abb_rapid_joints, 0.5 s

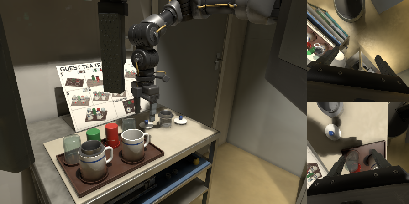R joints 95 40 -120 108 -63 -4 103, 478 -299 126, 0 0 -100, -80 59 0, 81. L joints 138 37 -116 138 -65 29 -171, 372 240 388, 0 0 -100, 0 100 0, 110. Torso joints 870. Base. Camera 286 361 442, 22 -91 -36, -97 -24 2
T_ROB_R: MoveAbsJ [95.0,40.0,-119.7,108.3,-63.5,-4.4,102.7], vmax, fine, tool0;
T_ROB_R: g_MoveTo 81.3;
T_ROB_L: MoveAbsJ [138.0,37.0,-115.6,137.9,-65.4,28.9,-171.4], vmax, fine, tool0;
T_ROB_L: g_MoveTo 110.0;
Set_torso [870.3];
Set_base [0.0,0.0,0.0];

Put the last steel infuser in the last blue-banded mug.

T_ROB_R: MoveAbsJ [95.1,57.5,-123.5,109.6,-61.4,-6.9,86.1], vmax, fine, tool0;
T_ROB_L: MoveAbsJ [138.0,37.1,-115.6,137.9,-65.4,28.8,-171.4], vmax, fine, tool0;
